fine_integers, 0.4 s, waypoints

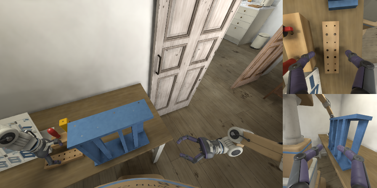R 250 -192 249, -1 100 1, 100 1 3, 39, tips 0 -27 146, 0 28 146. L 293 458 99, 5 -19 -98, -95 -30 1, 84, tips 0 51 146, 0 -50 146. Base. Camera 93 -2 814, 66 -2 -75, -4 -100 0
24988,-19229,24889,-11819,-12317,-12306,3870,0,-2749,14613,0,2780,14641,29294,45803,9887,24285,-17766,2226,8390,0,5056,14570,0,-4994,14648,0,0,0

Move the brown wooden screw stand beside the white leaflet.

24940,-19223,24912,-11804,-12316,-12314,3853,0,-2747,14617,0,2802,14638,28660,46086,3265,24182,-17899,2508,8392,0,5036,14553,0,-5024,14646,-2,0,-3
